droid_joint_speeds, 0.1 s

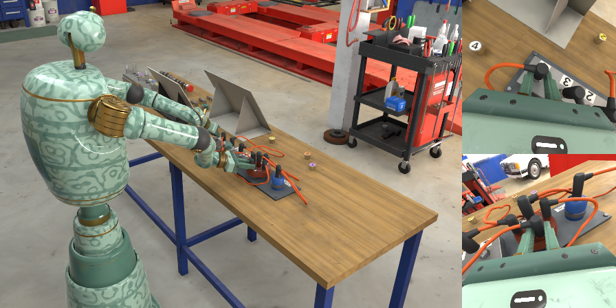R joints 71 12 -121 62 26 -87 -25, 641 -193 73, 88 -37 -30, -39 -92 -1, 21. L joints 69 6 -93 48 43 -71 -71, 677 135 83, 67 28 -69, 37 -93 -1, 21. Torso joints 407. Base. Camera -399 -1480 1038, 51 71 -48, 81 -59 0

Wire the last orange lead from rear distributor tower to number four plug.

[0.00, 0.00, 0.00, -0.01, 0.00, 0.01, 0.00, 1.00, 0.00, 0.00, 0.00, -0.01, 0.00, 0.01, 0.00, 1.00, 0.001, 0.000, 0.000, 0.00]
